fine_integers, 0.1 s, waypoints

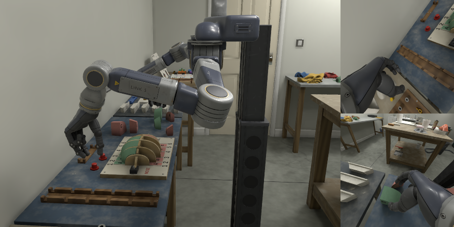R 350 -549 85, -3 -48 -88, -100 6 0, 62, tips 15 9 125, 23 85 125, 6 85 125, -10 40 66, -21 39 60. L 413 459 203, -24 8 -97, -91 33 26, 40, tips 15 -19 125, 24 -74 126, 6 -74 126, -10 -40 66, -21 -39 60. Base. Camera 114 1268 553, 8 -96 -27, -100 -8 -1
34991,-54943,8494,18741,-19931,4847,6155,1522,859,12468,2336,8485,12538,616,8544,12539,-973,3993,6613,-2107,3861,5960,41259,45897,20251,17070,-24353,-3150,3970,1519,-1918,12453,2377,-7398,12568,639,-7377,12567,-974,-3999,6569,-2149,-3894,5950,0,0,0

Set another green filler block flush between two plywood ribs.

34808,-55160,8294,19478,-19198,5109,6197,1445,778,12470,2329,8328,12533,611,8485,12543,-983,4058,6535,-2116,3915,5939,41268,45955,20294,16970,-24403,-3099,3934,1541,-1884,12454,2369,-7396,12567,636,-7383,12563,-976,-4007,6487,-2113,-3907,5857,5,-83,0
